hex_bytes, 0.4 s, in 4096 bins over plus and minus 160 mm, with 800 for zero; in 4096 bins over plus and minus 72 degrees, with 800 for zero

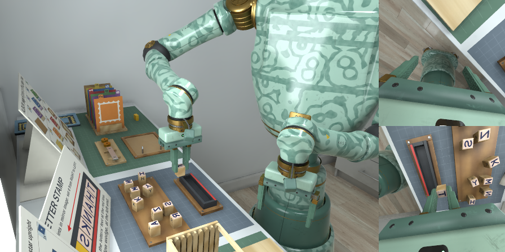R -15 450 769, 1 100 -1, -87 0 -49, 23. L 248 496 631, 0 100 0, -84 0 54, 110. Base. Camera 1315, 1 39 92, 100 -2 0

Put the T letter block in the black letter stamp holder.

747658847800804830D82800800800800800800000800800800
